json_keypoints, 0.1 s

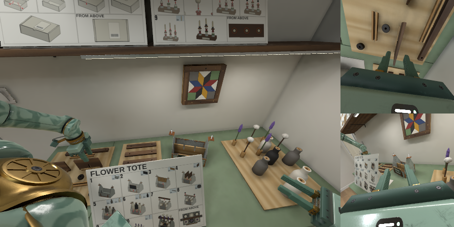R 495 -145 1046, 22 98 0, 98 -22 -2, 40. L 195 640 917, 1 -2 -100, 73 68 0, 36. Base. Head 35 34. Camera 117 51 1459, 68 48 -56, 57 -82 0
{"right": {"points": [469.4, -262.3, 1045.8, 465.8, -138.6, 1046.7, 524.7, -151.6, 1045.5]}, "left": {"points": [193.2, 641.7, 1036.6, 215.1, 658.5, 916.6, 174.3, 620.5, 916.7]}, "base": [0.0, 0.0, 0.000], "head": [0.612, 0.594]}

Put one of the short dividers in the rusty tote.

{"right": {"points": [469.6, -262.4, 1045.7, 466.0, -138.8, 1046.6, 524.9, -151.7, 1045.4]}, "left": {"points": [193.2, 640.6, 1036.3, 215.2, 657.5, 916.3, 174.3, 619.5, 916.5]}, "head": [0.609, 0.594]}
